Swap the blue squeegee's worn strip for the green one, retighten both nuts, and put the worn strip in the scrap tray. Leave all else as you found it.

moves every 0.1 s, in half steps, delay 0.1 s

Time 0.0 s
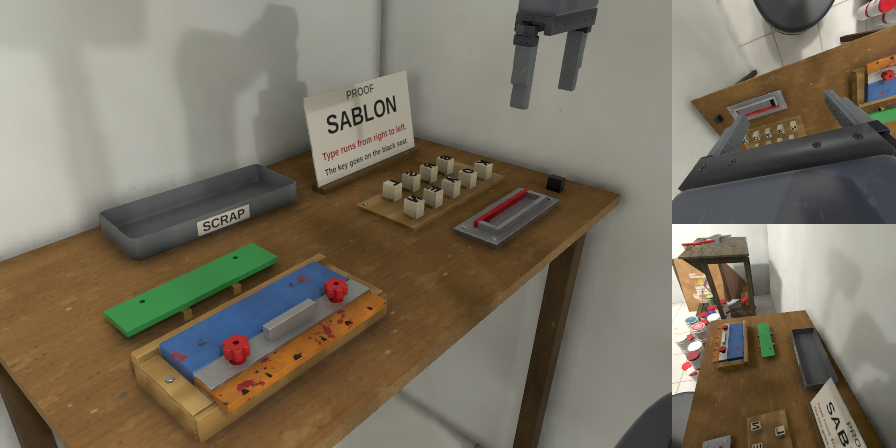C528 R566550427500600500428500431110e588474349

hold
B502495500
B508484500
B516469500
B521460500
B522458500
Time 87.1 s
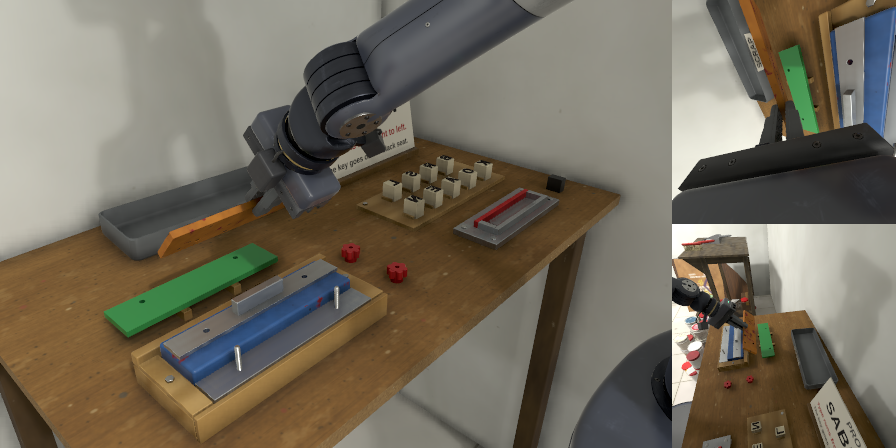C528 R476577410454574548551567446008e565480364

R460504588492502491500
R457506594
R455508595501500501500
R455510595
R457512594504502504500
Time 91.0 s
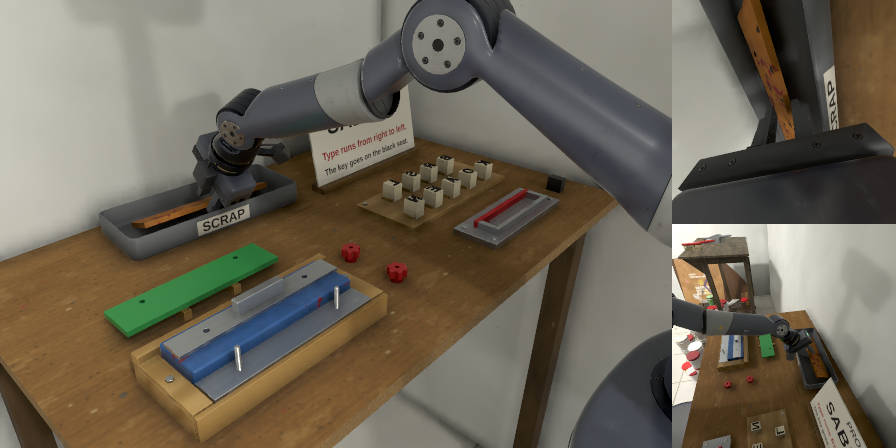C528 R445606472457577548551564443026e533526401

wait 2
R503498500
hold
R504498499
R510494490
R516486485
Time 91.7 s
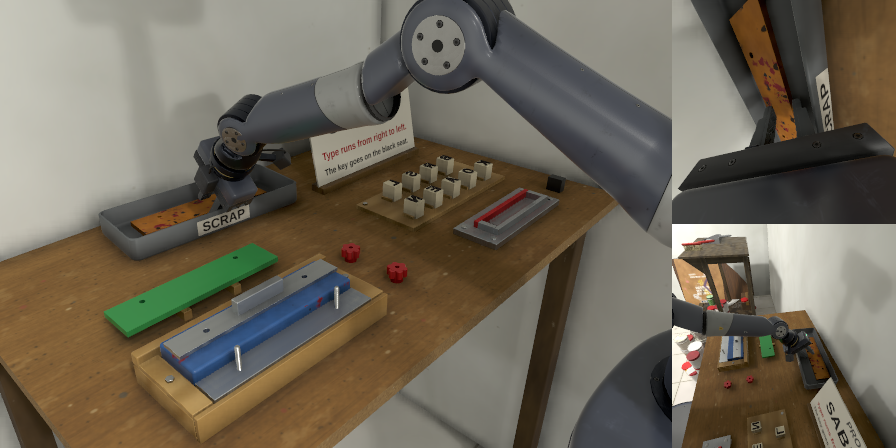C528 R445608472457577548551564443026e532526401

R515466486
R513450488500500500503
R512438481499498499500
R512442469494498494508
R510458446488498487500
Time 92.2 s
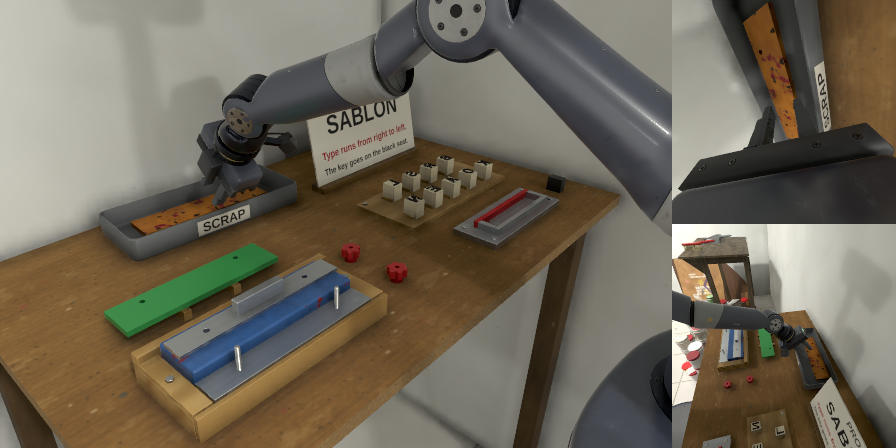C528 R448598468457577547552564443029e536517397

R510480424481498483513
R511498401475498477500
R513508389470496471516
R513510380468494469500
R514510382468496469513
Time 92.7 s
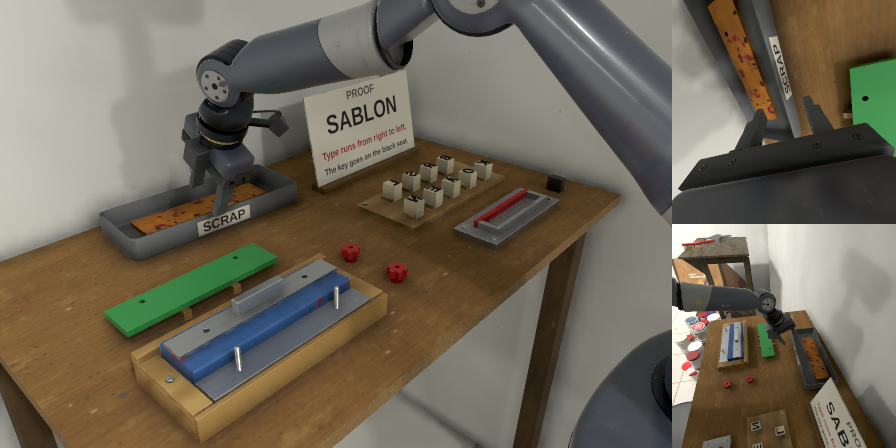C528 R451594446472591530563541434059e536511390

R513506394471496472500
R511506407475496477507
R512504423479498481500
R510502438483498483500
R507500458489498488500
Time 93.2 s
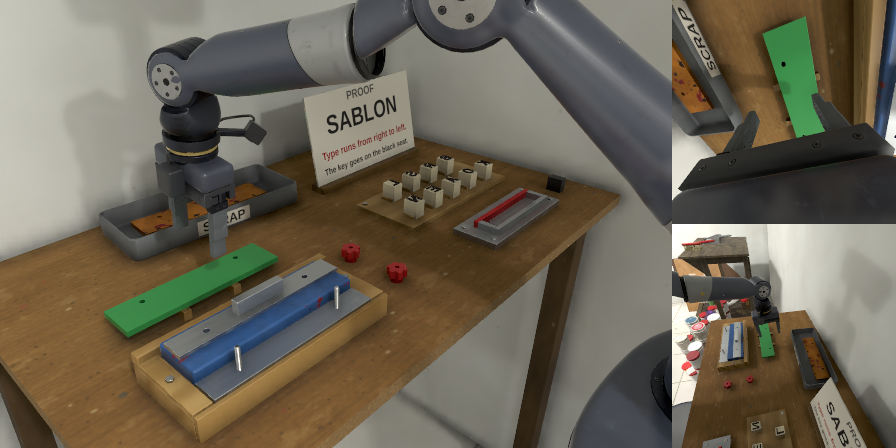C528 R454596419494600506571509430078e531513383

R505502473492500494500
R505500487
R503498497499500499503
hold
hold
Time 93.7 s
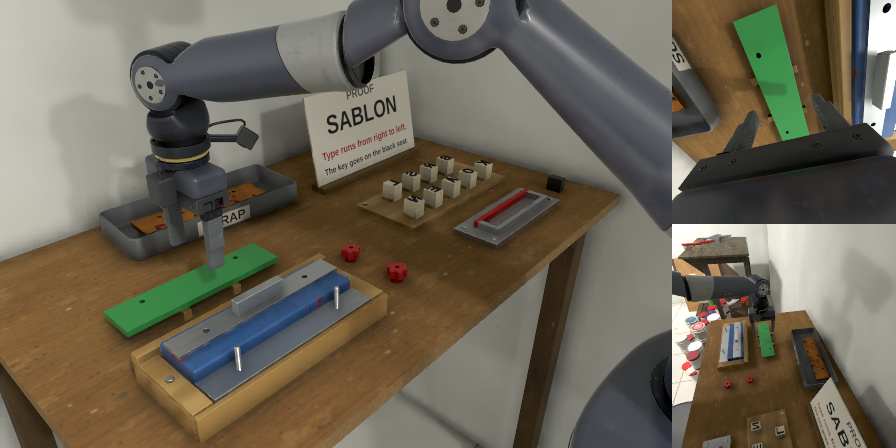C528 R454597412500600500572500431081e529515382

hold
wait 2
R500516500
R499536499500500500495
R499544499
R499538499501502501494
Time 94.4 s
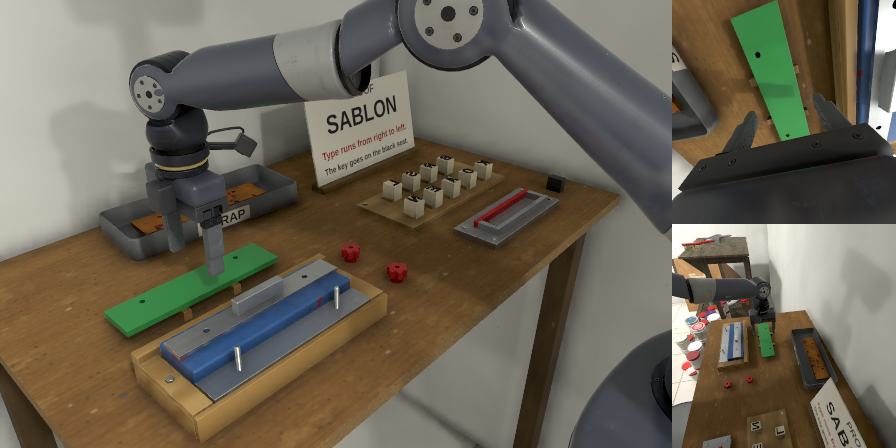C528 R454601412501600500572500431076e528517382

R500530500
R503522500
R503512500
hold
hold
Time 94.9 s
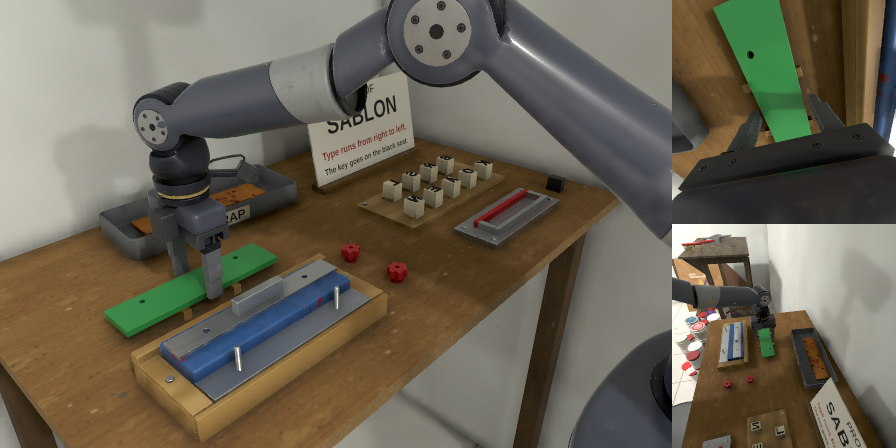C528 R453608412500600501571500430070e526520383

R503498500499500501480
hold
hold
hold
hold
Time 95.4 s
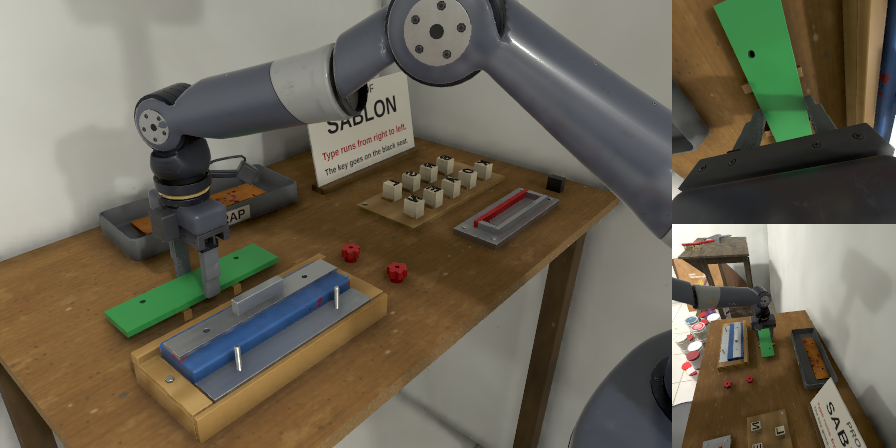C528 R453608412500600500571500430058e526520383

hold
R503476500
R503452500
R504432499
R510428493
R525436482
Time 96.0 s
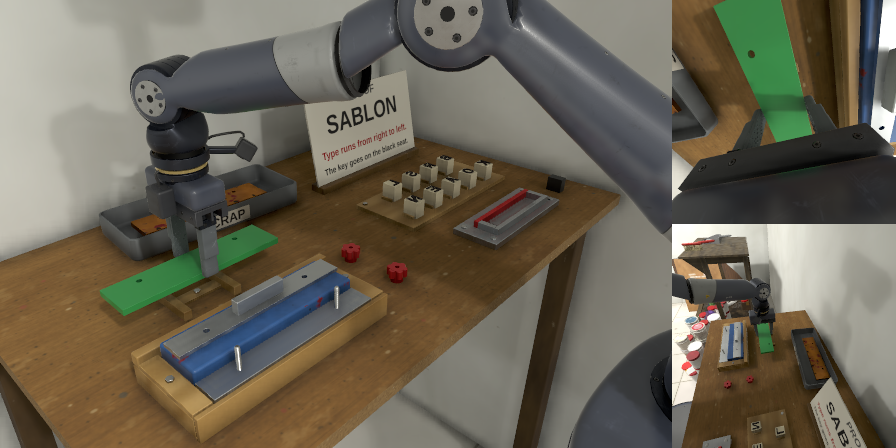C528 R454598412500600500571500430058e528517382

R540454470
R558476456
R568492447
R571496444
R566496448
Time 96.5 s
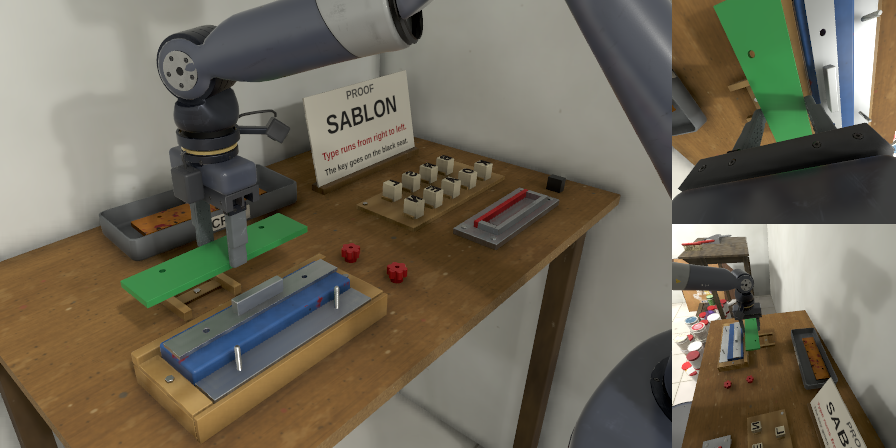C528 R467591401499600500571501430058e539501376

R558498456
R549498462
R540498470
R533496477
R525496482
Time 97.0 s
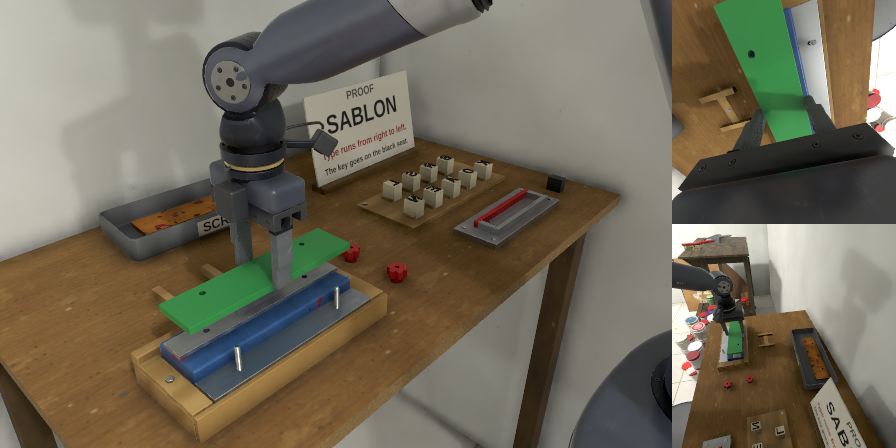C528 R480591391500600500571500430058e549490370

R516498488
R509498495
hold
hold
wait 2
R503498500
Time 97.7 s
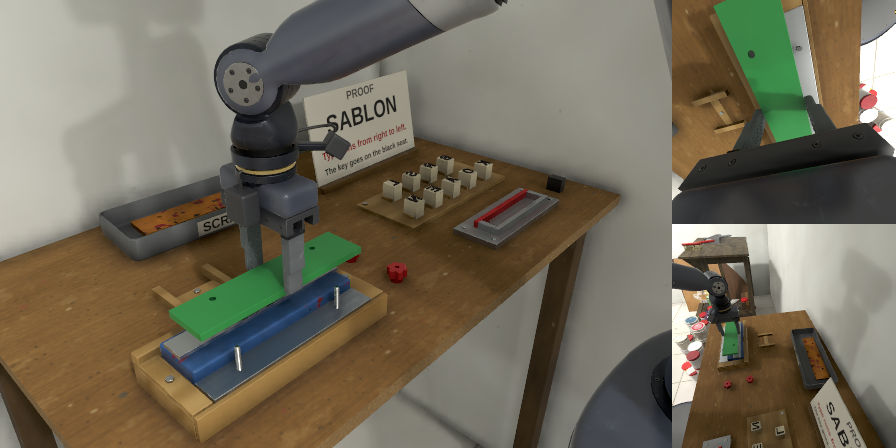C528 R483591388500600500571500430058e551488368

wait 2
R510500488
R519504474
R526506464500498500500
R528506463
R526504464
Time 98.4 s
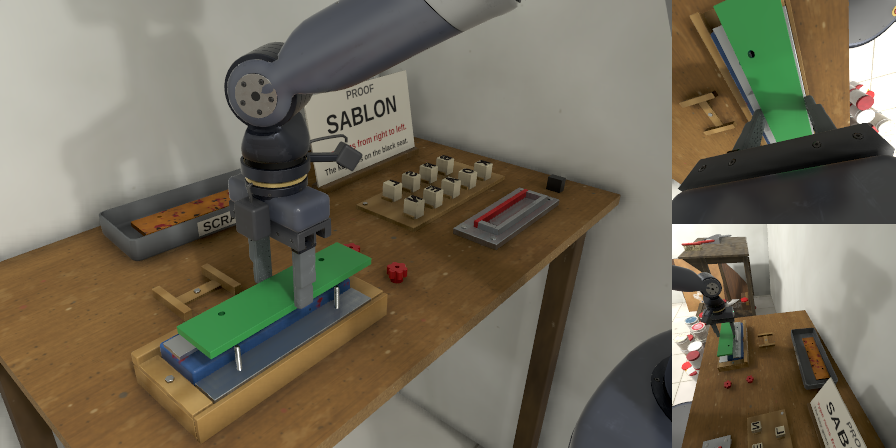C528 R487593383500600500572500430058e553487366

R523506469
R516506479
R507508490
R503510497
R503512500
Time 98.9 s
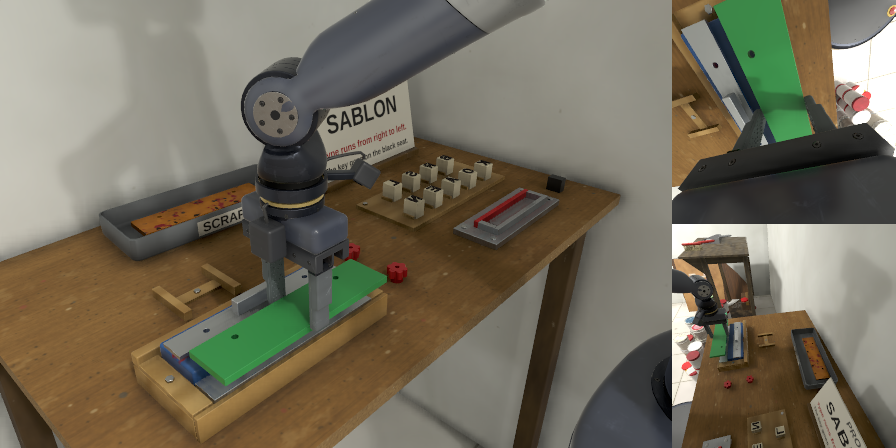C528 R491595377500600500572500430058e556485363

R503516500
R503522500
R501520501
R503516500
R503508500
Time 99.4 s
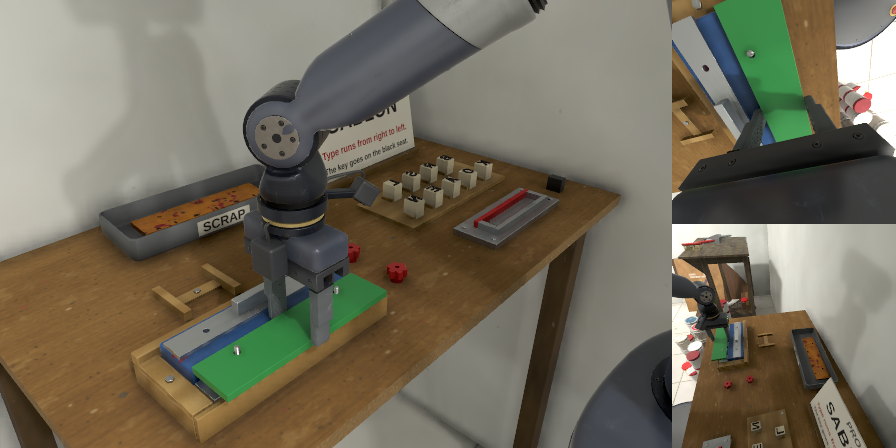C528 R491600377500600500572500430058e553487364

hold
hold
R501498501500500500511
hold
R503498500
hold
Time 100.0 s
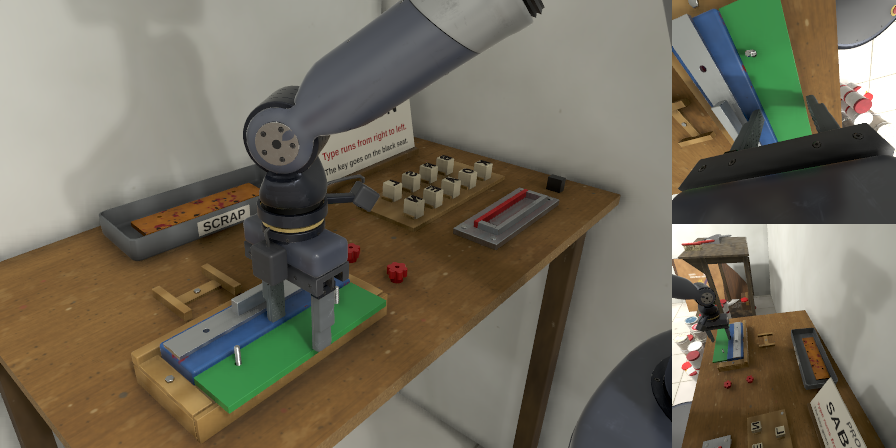C528 R491601377500600500572500430068e552487364

R503488500
R501468501
R497454506500500500494
R491450511
R478462523500500500480
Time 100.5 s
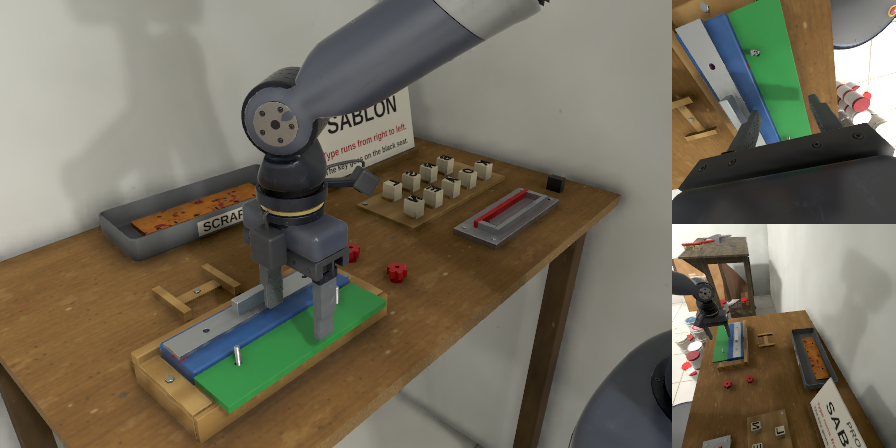C528 R490595377500600500572500430067e555485363

R464480537
R458494543500500500480
R461498540
R469500532500500500492
R480500522
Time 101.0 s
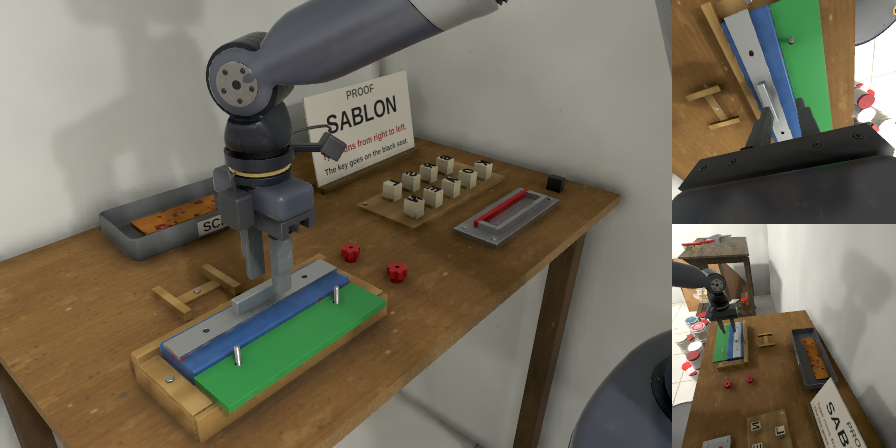C528 R481590386500600500572500431034e550489367

R490498512
hold
hold
R503500500
hold
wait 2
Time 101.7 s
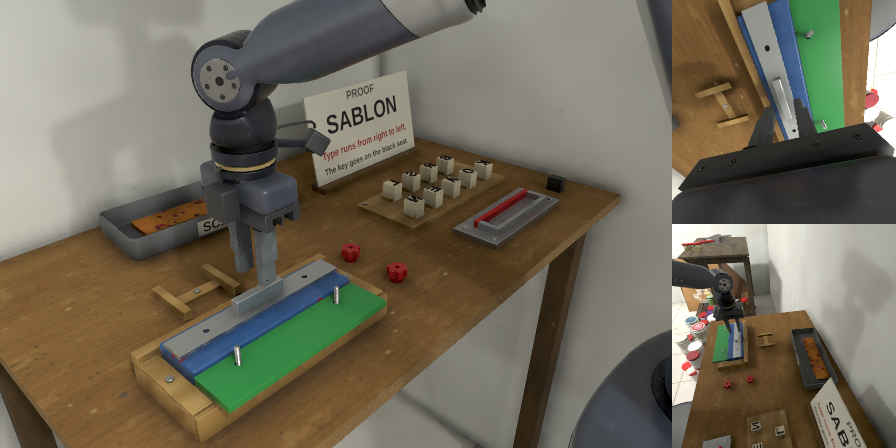C528 R478590389500600500572500431030e548491369

R501510501
R503522503500502500495
R503530503
R503530500501500501493
R503524500
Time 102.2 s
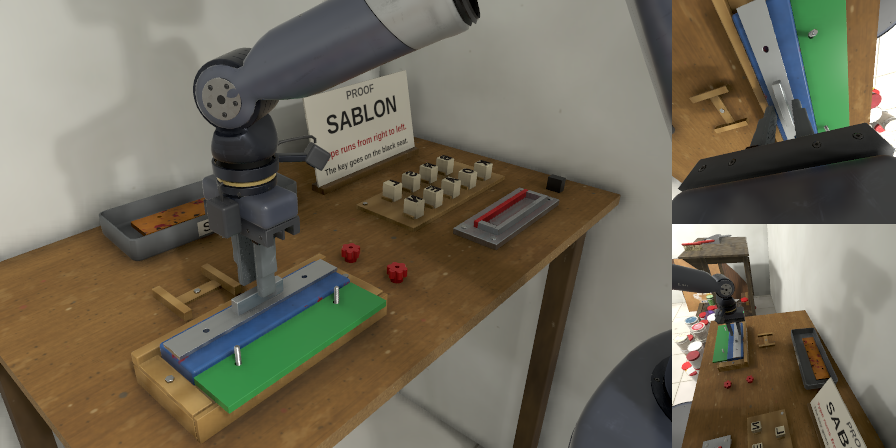C528 R478595389501600500571500430022e546492369

R503516500
hold
hold
R503498500500500500484
hold
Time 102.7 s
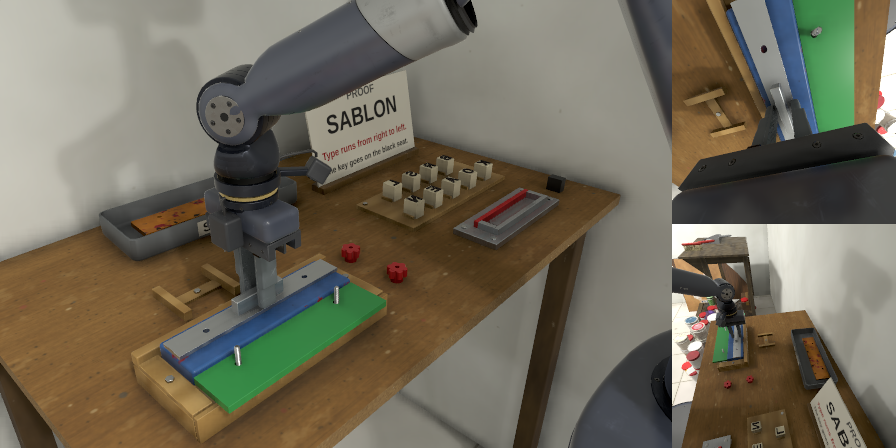C528 R478599389500600500572500430018e545494370

hold
hold
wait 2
R501484501
R503472500
R507466499
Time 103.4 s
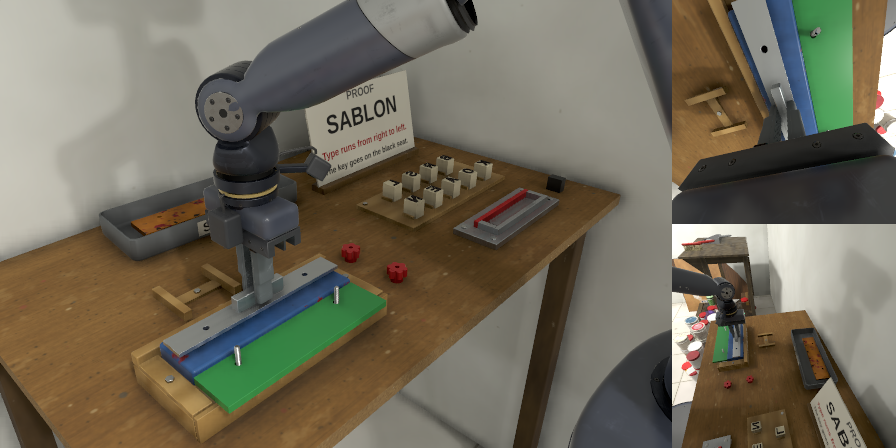C528 R478597389500600500572500430011e545493370

R514470498
R520480495
R526490495
R521496496
R514498498
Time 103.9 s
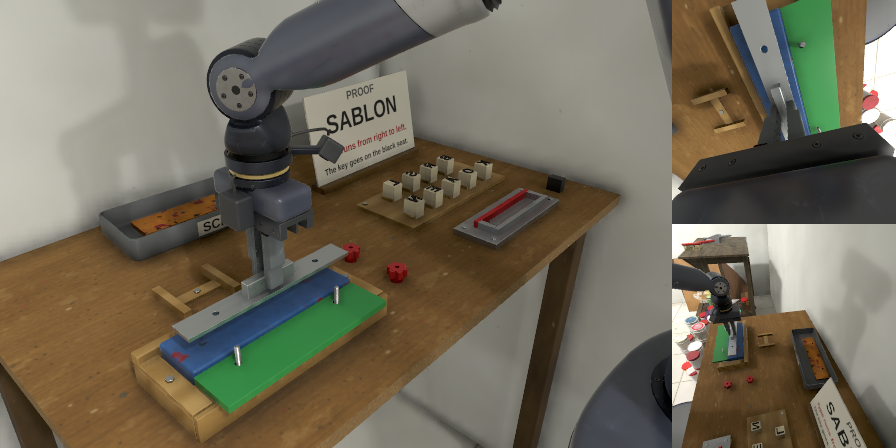C528 R482592388500600501572500430011e550490368

R507498499
hold
hold
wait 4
R512498486
R519500471
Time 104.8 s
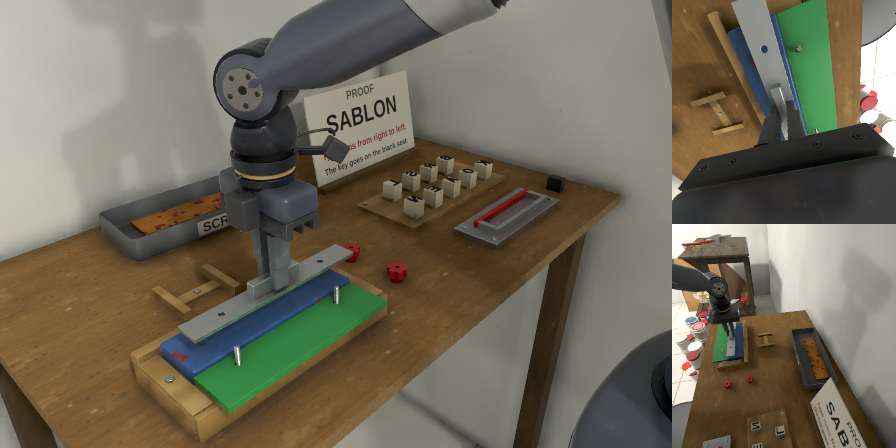C528 R483592388500600500572500430011e551489368

R524500461499498501500
R522500462
R516502474
R510506485
R506510494
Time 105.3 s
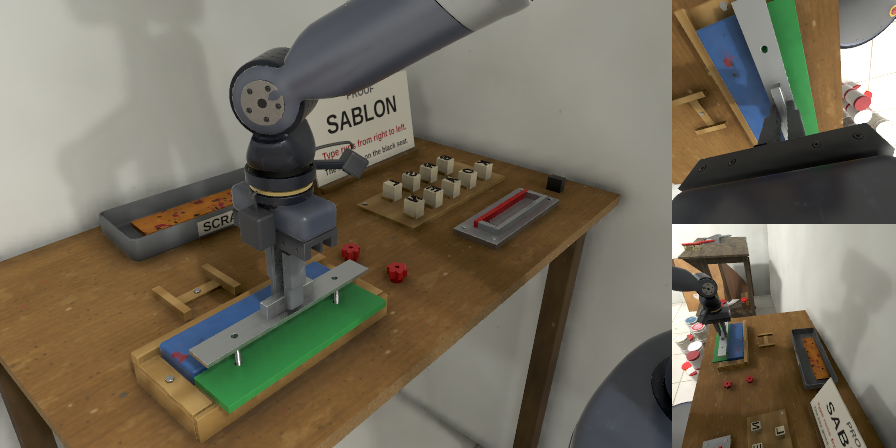C528 R488593379500600500572500431011e554486364

R503510500
R503516500
R503522500
R503522500
R503518500
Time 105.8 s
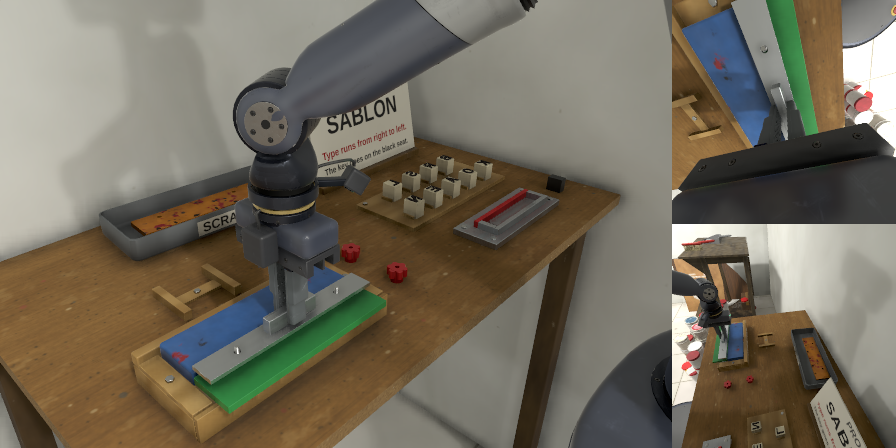C528 R488598379500600500572500431011e552487364

hold
R501502501
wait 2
R503498500
hold
R503498500500500500511
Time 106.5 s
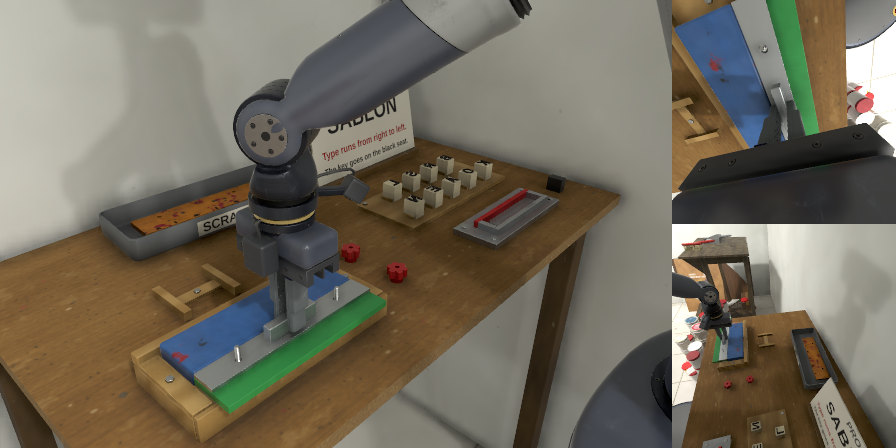C528 R488600379500600500572500431011e551488365

hold
hold
hold
R501490501500500500510
R501472501
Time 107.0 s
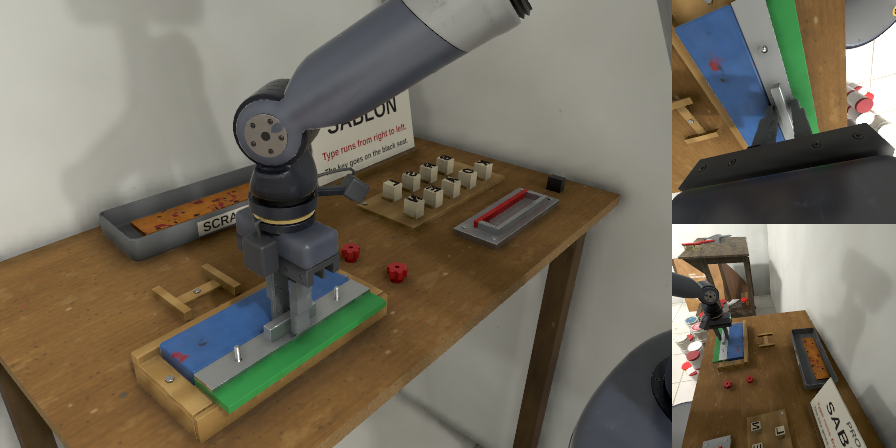C528 R488600379500600500572500431027e551488365

R504460504500498500509
R511460512500492500500
R525474526500482500500
R540488545500472500500
R551496562500462500500
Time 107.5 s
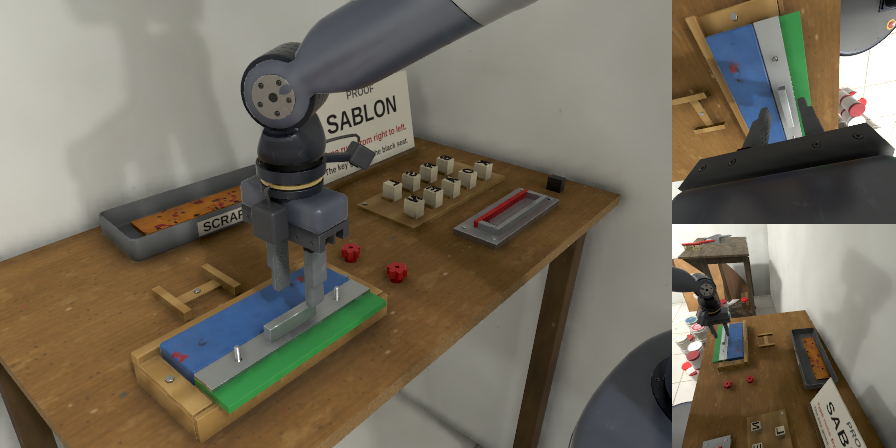C528 R492592383500600500578500438040e556485365

R560500575500452500500
R569502581500448500500
R570502582500446500500
R567500580500448500500
R564502577500450500500
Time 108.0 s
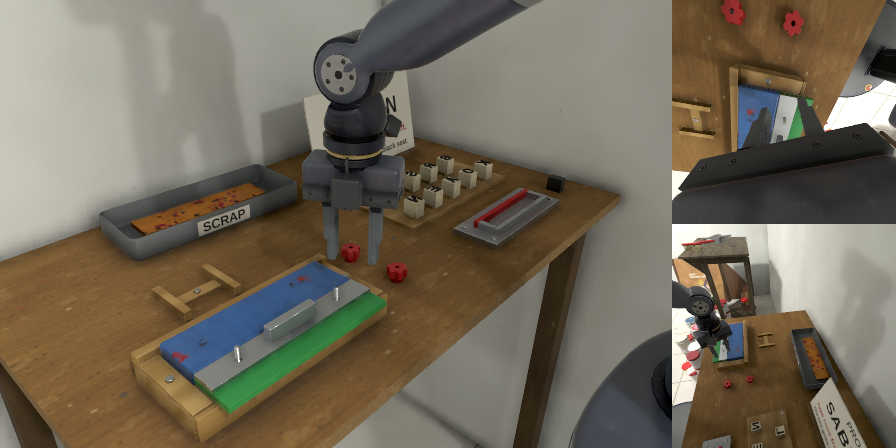C528 R508592403500600500598500478040e565482372

R559502571500452500500
R549502561501460499500
R540512548501468499500
R529528533501478499500
R518540519500488500500
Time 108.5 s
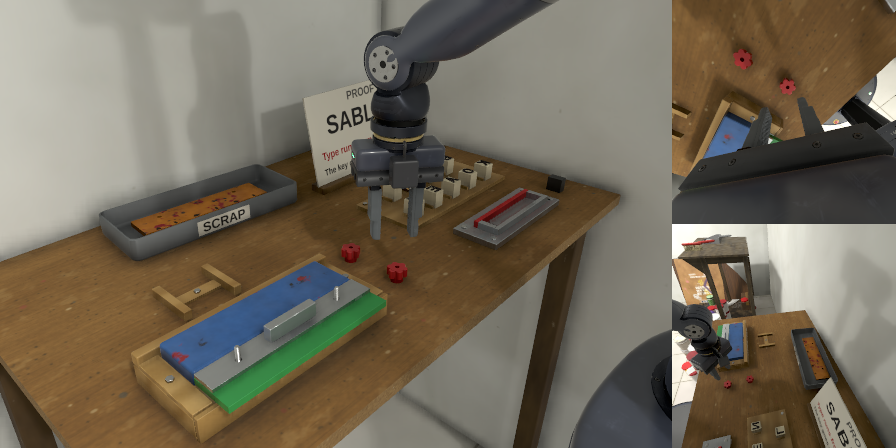C528 R521595420500600500599500515040e570482379

R508544509500494500500
R503538500
R501528499
R501514499
hold
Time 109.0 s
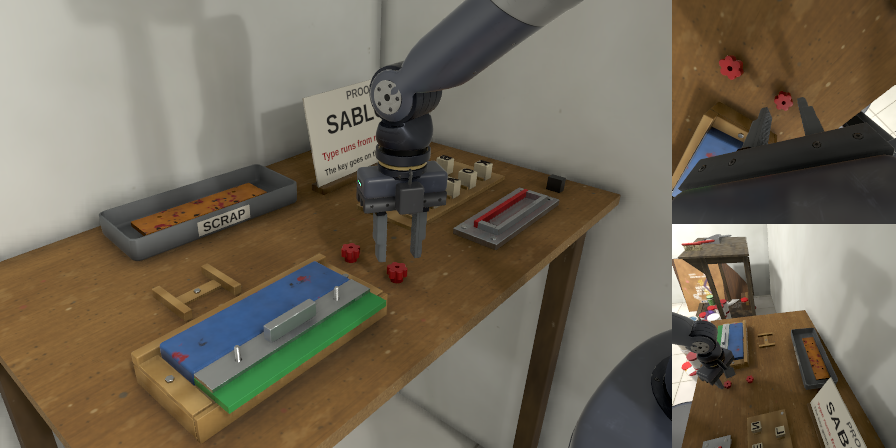C528 R523604421500600500598500519040e566485384

hold
hold
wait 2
R501510501
R500522500500500500497
R501526499
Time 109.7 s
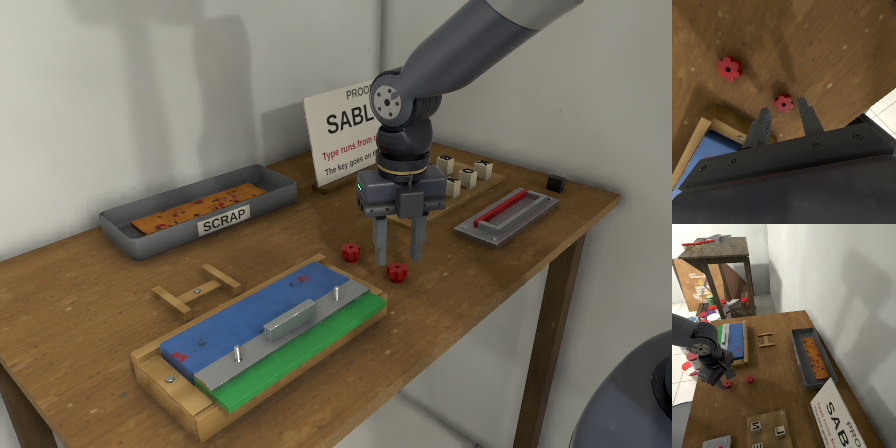C528 R523606421500600500598500519039e565486384

R501526499
R503520500
R501514501
hold
hold
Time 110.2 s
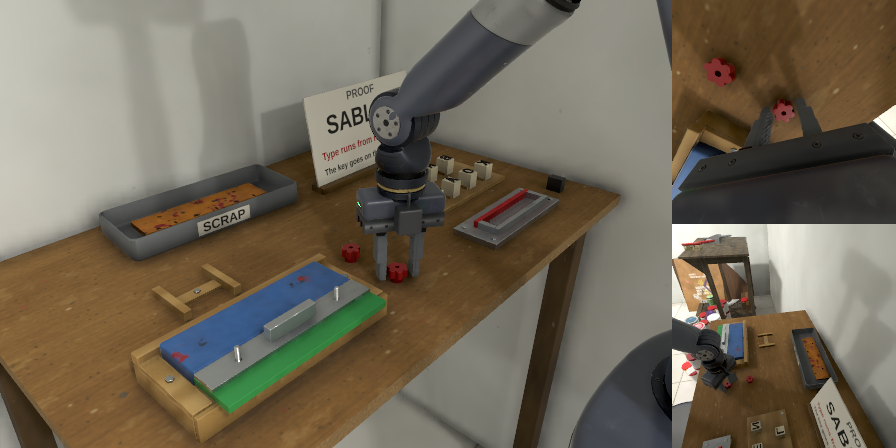C528 R523612421500600500598500519037e562488387

R501498499501500501481
hold
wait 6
R500500500
hold
hold
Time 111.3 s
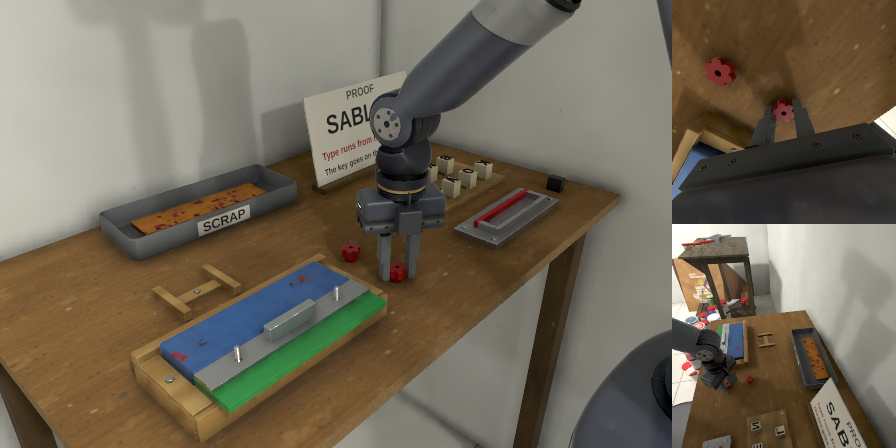C528 R522612421500600500598500519026e562488387

hold
R501482501
R501460501
R501438499
R500426497
R495430489500496500500
